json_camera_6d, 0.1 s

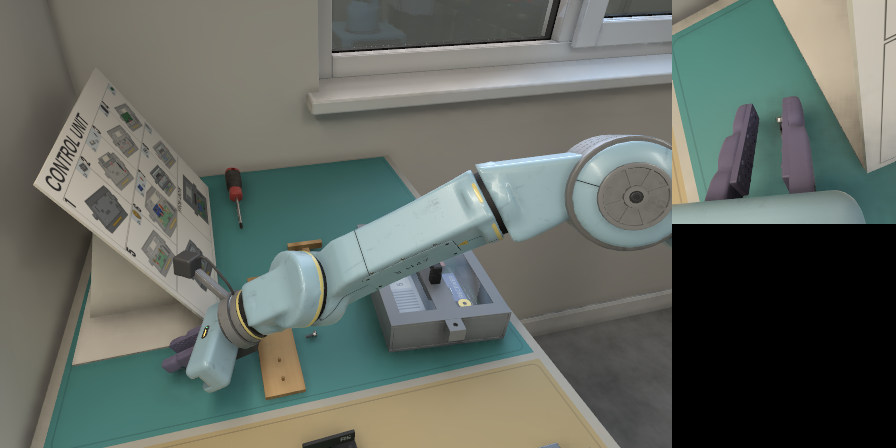R -197 156 586, -85 43 30, 2 -56 83, 19. Base. Camera 495, 1 -82 -57
{"arm": {"position": [-0.197, 0.156, 0.586], "rotation": [-0.525, -0.713, -0.465, 0.018, -0.556, 0.831], "gripper": 0.019}, "base": [0.000, 0.000, 0.000]}

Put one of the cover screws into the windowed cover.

{"arm": {"position": [-0.198, 0.159, 0.589], "rotation": [-0.526, -0.709, -0.471, 0.005, -0.556, 0.831], "gripper": 0.019}, "base": [0.000, 0.000, 0.000]}
